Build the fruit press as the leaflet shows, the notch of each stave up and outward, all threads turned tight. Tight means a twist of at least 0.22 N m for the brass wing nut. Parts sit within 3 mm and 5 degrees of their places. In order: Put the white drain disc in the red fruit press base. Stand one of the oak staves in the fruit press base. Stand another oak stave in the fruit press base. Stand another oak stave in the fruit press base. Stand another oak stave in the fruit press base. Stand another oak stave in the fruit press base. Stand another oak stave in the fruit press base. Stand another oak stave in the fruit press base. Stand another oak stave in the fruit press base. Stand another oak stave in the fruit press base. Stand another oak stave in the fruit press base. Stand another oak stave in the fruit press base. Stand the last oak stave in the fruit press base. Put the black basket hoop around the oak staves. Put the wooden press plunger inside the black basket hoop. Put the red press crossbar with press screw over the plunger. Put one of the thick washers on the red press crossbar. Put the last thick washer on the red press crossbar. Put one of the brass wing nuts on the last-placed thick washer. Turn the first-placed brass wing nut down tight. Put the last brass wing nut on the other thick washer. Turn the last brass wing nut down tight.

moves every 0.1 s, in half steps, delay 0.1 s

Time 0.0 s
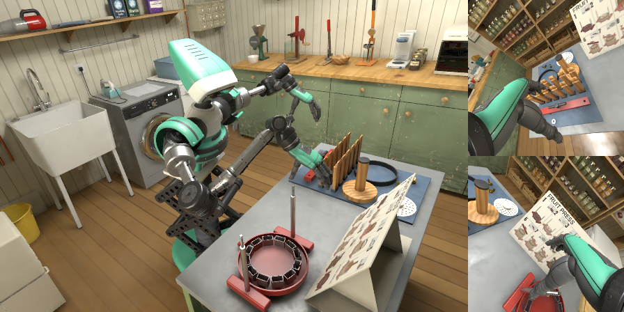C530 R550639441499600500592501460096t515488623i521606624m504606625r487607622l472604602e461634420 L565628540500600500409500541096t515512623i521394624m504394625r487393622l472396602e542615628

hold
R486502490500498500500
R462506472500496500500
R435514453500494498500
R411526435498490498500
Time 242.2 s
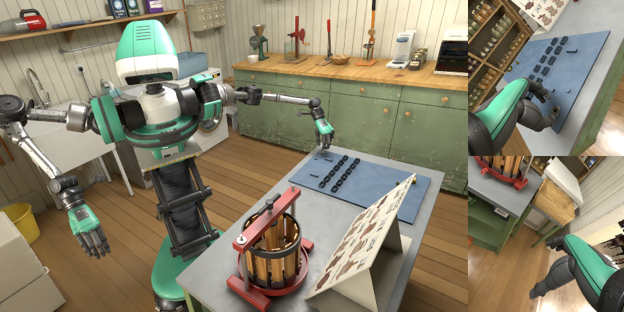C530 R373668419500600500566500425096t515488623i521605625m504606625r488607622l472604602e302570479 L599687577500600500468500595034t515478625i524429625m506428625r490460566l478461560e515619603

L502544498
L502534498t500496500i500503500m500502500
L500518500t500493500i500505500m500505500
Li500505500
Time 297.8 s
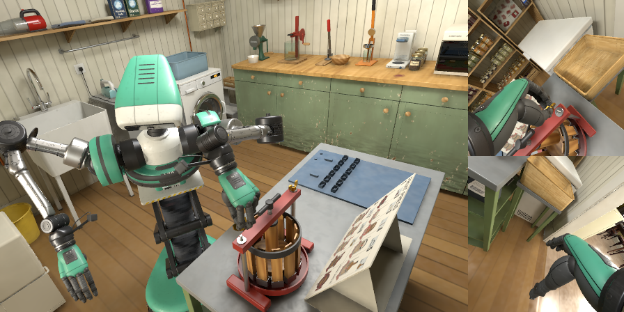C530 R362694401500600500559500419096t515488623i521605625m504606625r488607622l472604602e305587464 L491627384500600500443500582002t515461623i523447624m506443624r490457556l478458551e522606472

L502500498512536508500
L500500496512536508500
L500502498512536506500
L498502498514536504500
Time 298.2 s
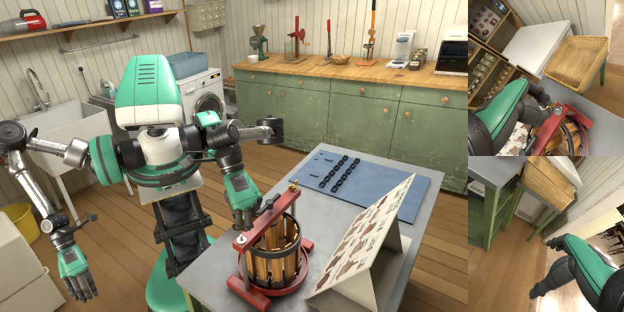C530 R362694401500600500559500419096t515488623i521605625m504606625r488607622l472604602e305587464 L491627383496599510467489594002t515461623i523447624m506443624r490457556l478458551e522608472

L498500496514534504500e488496488
L498500496514534504500
L498500498512534502500
L498502498514536500500
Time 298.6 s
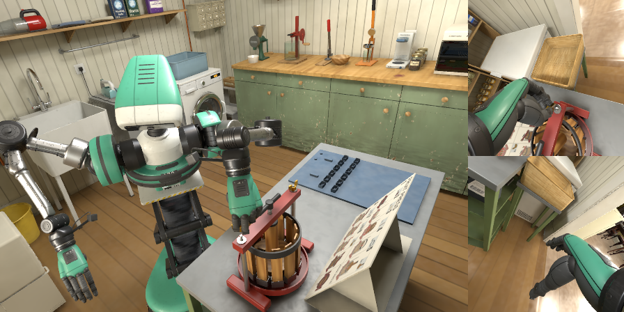C530 R362694401500600500559500419096t515488623i521605625m504606625r488607622l472604602e305587464 L491627383497598520489479597002t515461623i523447624m506443624r490457556l478458551e520608469

L498502498514536500500
L496502498512532500500
L498500498508520498500
hold
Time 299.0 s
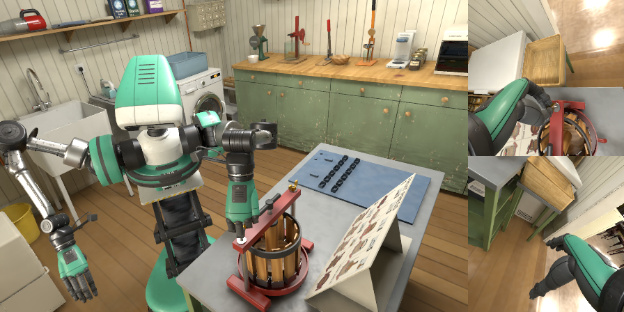C530 R362694401500600500559500419096t515488623i521605625m504606625r488607622l472604602e305587464 L491628383504595531516469594002t515461623i523447624m506443624r490457556l478458551e515607464

hold
hold
hold
L500508502
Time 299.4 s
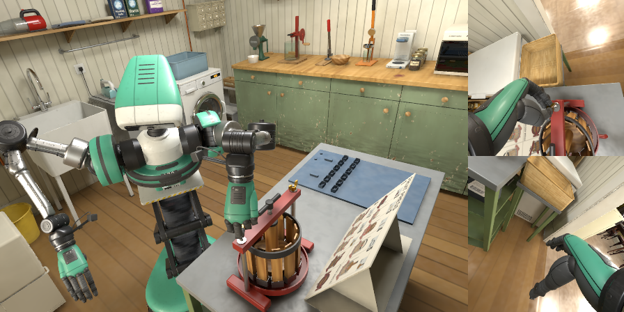C530 R362694401500600500559500419096t515488623i521605625m504606625r488607622l472604602e305587464 L491628383505595531517468593002t515461623i523447624m506443624r490457556l478458551e514607464

L500516502
L500520502
L500516500
L500512500
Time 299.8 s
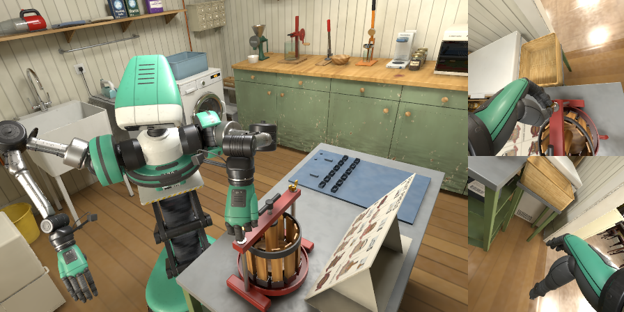C530 R362694401500600500559500419096t515488623i521605625m504606625r488607622l472604602e305587464 L491631383505595531517468593002t515461623i523447624m506443624r490457556l478458551e516609465

L500506500
L500504500
L500504500
L502506500
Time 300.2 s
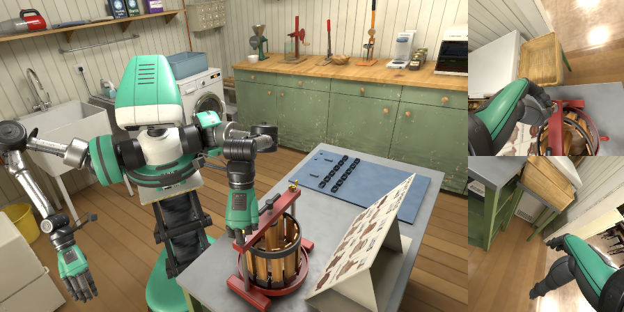C530 R362694401500600500559500419096t515488623i521605625m504606625r488607622l472604602e305587464 L491633383505595531517468593002t515462623i523447624m506443624r490457556l478458551e516610465

L502506500
L500508500
L500508500
L500508500
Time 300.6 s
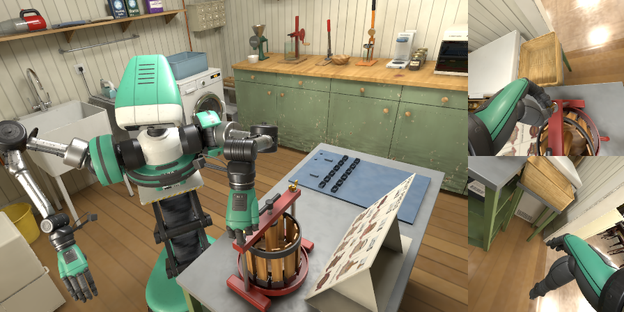C530 R362694401500600500559500419096t515488623i521605625m504606625r488607622l472604602e305587464 L491633383505595531517469593001t515462623i522448623m505444624r490457556l478458551e516610465

hold
L500508500
hold
hold
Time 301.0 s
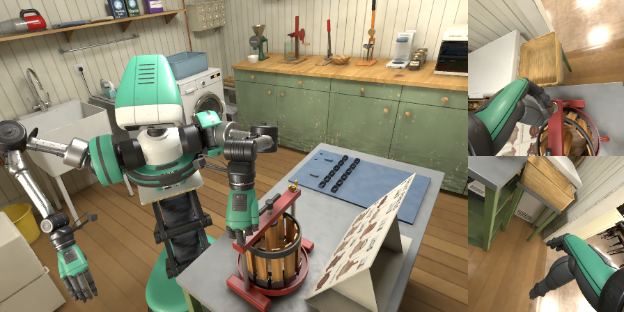C530 R362694401500600500559500419096t515488623i521605625m504606625r488607622l472604602e305587464 L491633383505595531517469594001t515463623i522448623m505444623r490457556l478458551e516610465

L500506500
L500504500
L498502500502500496500
L496500500504500492500
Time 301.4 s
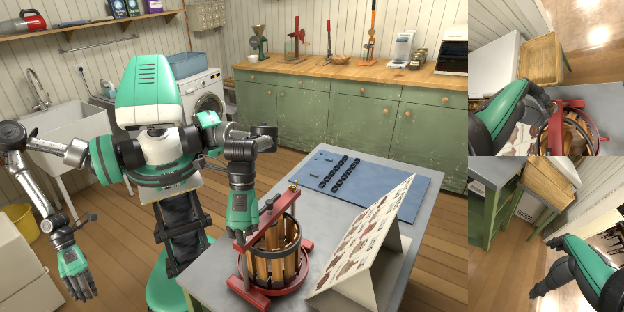C530 R362694401500600500559500419096t515488623i521605625m504606625r488607622l472604602e305587464 L491633383505595531517468593001t515462623i522448623m505444624r490457556l478458551e516610465

L494500498504500492500
L496500498502500492500
L498500500
L498502502
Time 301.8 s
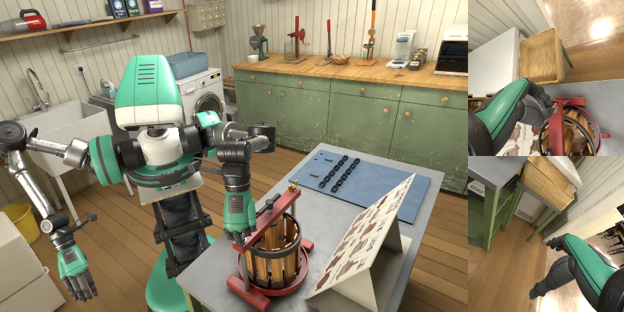C530 R362694401500600500559500419096t515488623i521605625m504606625r488607622l472604602e305587464 L490633382511594533515466593001t515462623i523448623m505444624r490457556l478458551e514609463

hold
L502502500
L500502500
hold
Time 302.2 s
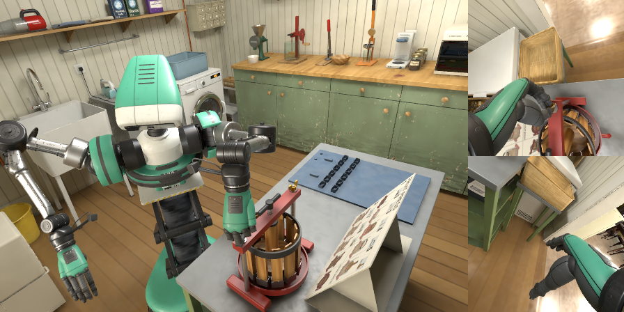C530 R362694401500600500559500419096t515488623i521605625m504606625r488607622l472604602e305587464 L490634382511594533515466593001t515462623i523448623m505444624r490457556l478458551e514609464

hold
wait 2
L500500500500500502500
L500502500498500504500
L502504502498500506500e510500510
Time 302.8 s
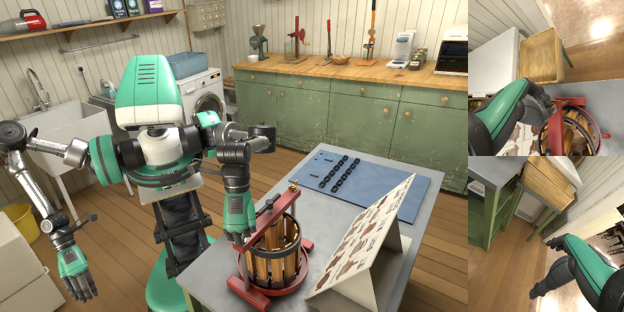C530 R362694401500600500559500419096t515488623i521605625m504606625r488607622l472604602e305587464 L490634382510594533515466593001t515462623i523448623m505444624r490457556l478458551e514610464

L502504502
L500502500500500502500
hold
L500500500
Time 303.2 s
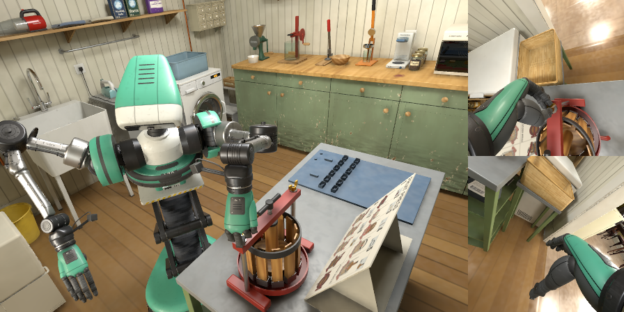C530 R362694401500600500559500419096t515488623i521605625m504606625r488607622l472604602e305587464 L490635382508594532516467593001t515462623i523447623m505444624r490457556l478458551e516610465

hold
hold
hold
Lt501491497i500501500m500503499r499500501
Lt501500499i501494501m501497500r500502503l500500502
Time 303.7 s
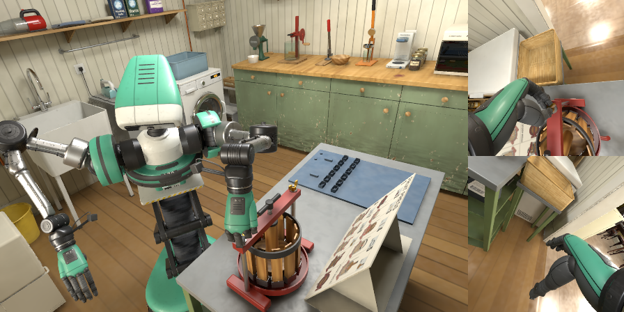C530 R362694401500600500559500419096t515488623i521605625m504606625r488607622l472604602e305587464 L490635382508594532516467593001t515462623i523447624m505444624r490457556l478458551e516610465

Lt500510501i501487502m501489501r500501505l501503505
Lt500514501i501485501m501487501r500501505l500502504
Lr500501504l500501503
Li500495500r500500502l500500502
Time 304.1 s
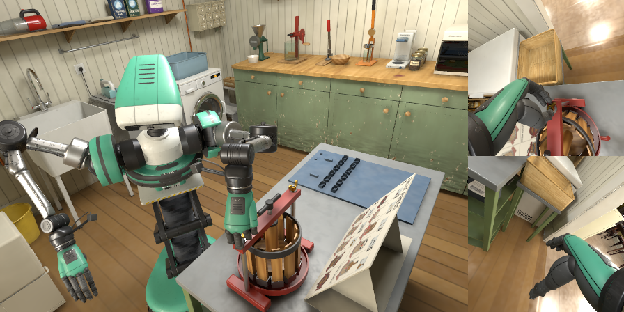C530 R362694401500600500559500419096t515488623i521605625m504606625r488607622l472604602e305587464 L491635382508594532516467593024t515472624i524434625m507433625r490459561l478461556e516610465

Lr500500502
Lr500500502l501500502
Lr500500502
Lr500500502l500500502
hold
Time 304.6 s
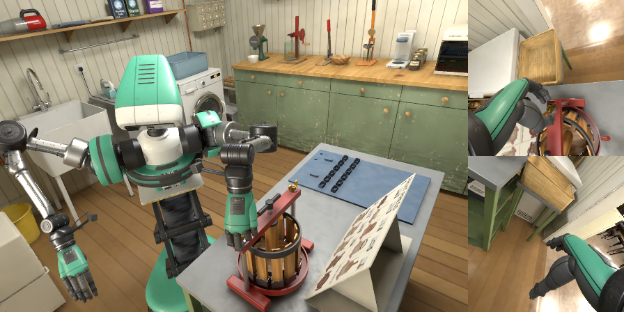C530 R362694401500600500559500419096t515488623i521605625m504606625r488607622l472604602e305587464 L490635382508594532516467593030t515476624i524431625m507430625r490459565l479461559e516610465

Lr500501501l500500501
L500498502492500502500
L502498504482500504500
L506498508474500506500
L506498510470500506500
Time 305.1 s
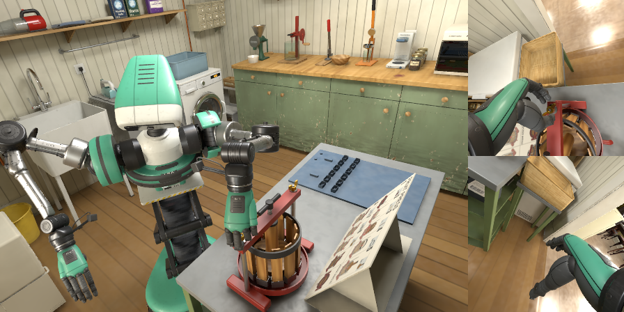C530 R362694401500600500559500419096t515488623i521605625m504606625r488607622l472604602e305587464 L490635382506596526516473595030t515476624i524431625m507430625r490460566l478461559e519611467

L504498508470500508500
L502500508472500508500
L502500506478500506500
hold
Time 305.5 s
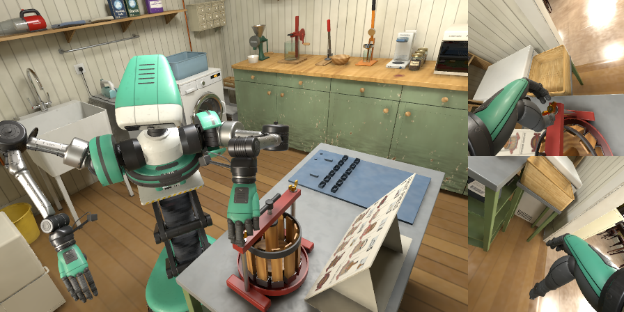C530 R362694401500600500559500419096t515488623i521605625m504606625r488607622l472604602e305587464 L491635384501600503517497598030t515476624i524431625m507430625r490460566l478461559e529617478

hold
L500500500500500500500
L500500500
hold
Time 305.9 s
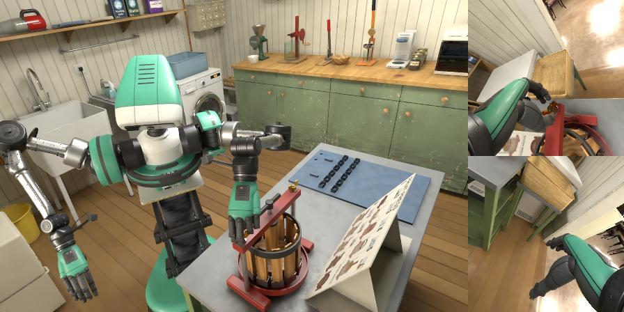C530 R362694401500600500559500419096t515488623i521605625m504606625r488607622l472604602e305587464 L491635383500600500517500598030t515476624i524431625m507430625r490460566l478461559e530617479

L500502500
L500510502
L500514502
L500512500
L500506500
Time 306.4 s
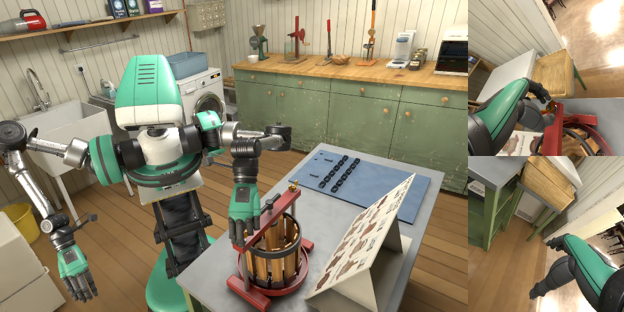C530 R362694401500600500559500419096t515488623i521605625m504606625r488607622l472604602e305587464 L491637384500600500517500598030t515476624i524431625m507430625r490460566l478461559e530618479

hold
hold
Lt500498500i500502500m500503500
Lt500496500i500504500m500505500
Li500504500
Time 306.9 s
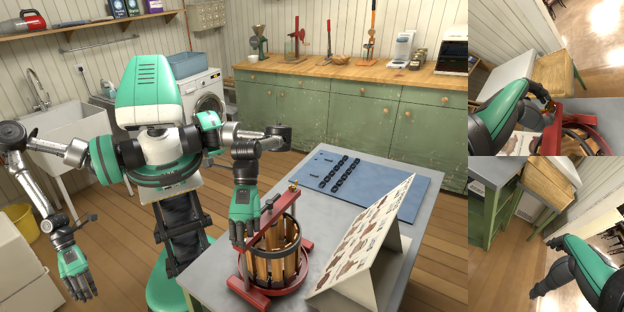C530 R362694401500600500559500419096t515488623i521605625m504606625r488607622l472604602e305587464 L491638384500600500517500598028t515475624i524432625m507432625r490460566l478461559e530619479

Lt500497500i500505500m500505500
Lt500497500i500505500m500505500
Lt500497500i500505500m500505500
Lt500497500i500505500m500505500
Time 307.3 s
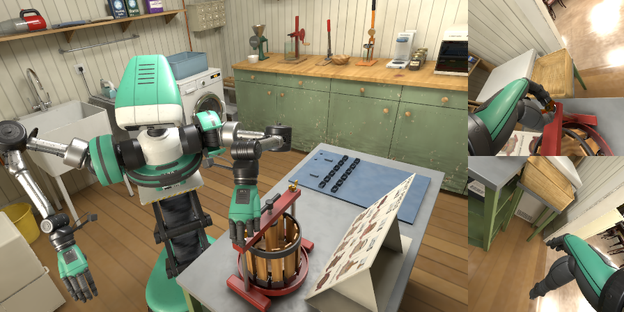C530 R362694401500600500559500419096t515488623i521605625m504606625r488607622l472604602e305587464 L491638384500600500517500598016t515470624i524439625m507439625r490460566l478461559e530619479

Lt500497500i500505500m500505500
Lt500502500i500505500m500505500
Li500501500m500505500
Lt500495499i499502499m499502499
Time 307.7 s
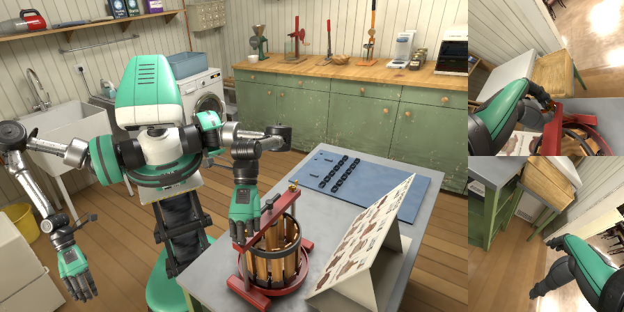C530 R362694401500600500559500419096t515488623i521605625m504606625r488607622l472604602e305587464 L491637383500600500517500598013t515471624i524442626m507444626r490460566l478461559e530618479

Lt501488497i499505498m499504497r500500498l501500498
Lt501485496i499507497m499505496r500500497
Lt501489497i499505498m500504497r500500497l501500497
Li499506498m500505498r500500497
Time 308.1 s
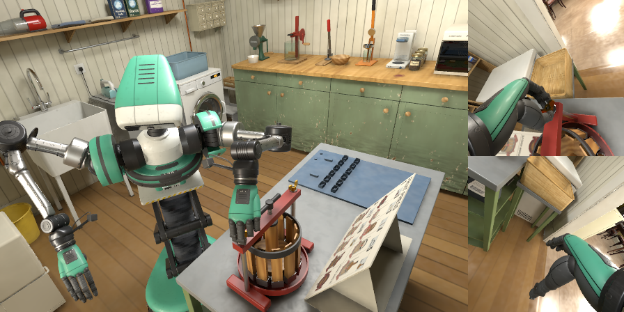C530 R362694401500600500559500419096t515488623i521605625m504606625r488607622l472604602e305587464 L491638384500600500517500598010t515468624i524443625m506444625r490460562l479461556e530619479

L500500500r500500497l501500498
L500502500500502500500t501489497r500500497l500500498
L500504500500508500500
L500504500500516500500i498506498r500500497l500500498
L500504500500526500500t502487497l500499498
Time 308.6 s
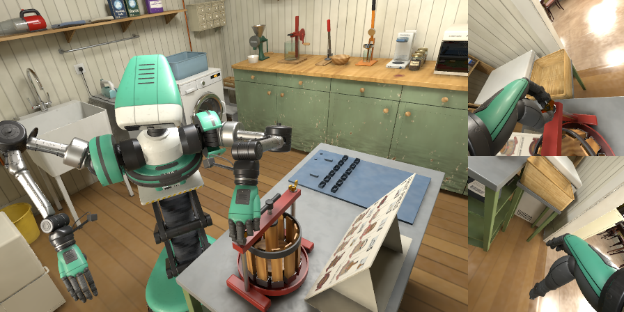C530 R362694401500600500559500419096t515488623i521605625m504606625r488607622l472604602e305587464 L491638384500600500523500597009t515468624i524444625m506445625r490460559l479461554e530619479

L500504500500532500500t502486496i498507497m500506497r500499498l500499498
L500504500500522500500t501485495i498508497l500499498
Lr499499499
L498500500t499486495r499499499l500499499
